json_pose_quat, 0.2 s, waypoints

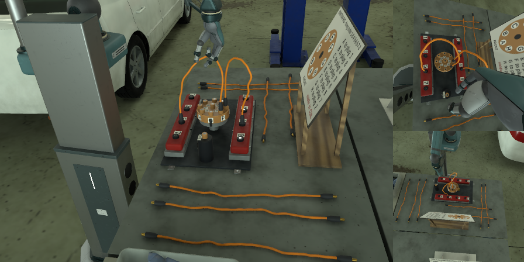R 16 -428 1216, -45 41 -79, 60 -51 -61, 16, tips 15 25 124, 15 68 125, 7 44 75. Base. Camera -1032 -748 1660, 79 27 -55, 28 -96 -7
{"arm": {"position": [0.016, -0.428, 1.216], "rotation": [0.297, -0.860, -0.395, 0.128], "gripper": 0.016, "thumb": [0.015, 0.025, 0.124], "index": [0.015, 0.068, 0.125], "middle": [0.007, 0.044, 0.075]}, "base": [0.000, 0.000, 0.000]}

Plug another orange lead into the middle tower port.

{"arm": {"position": [0.014, -0.428, 1.216], "rotation": [0.297, -0.860, -0.395, 0.127], "gripper": 0.017, "thumb": [0.016, 0.025, 0.124], "middle": [0.007, 0.044, 0.074]}, "base": [0.000, 0.000, -0.215]}
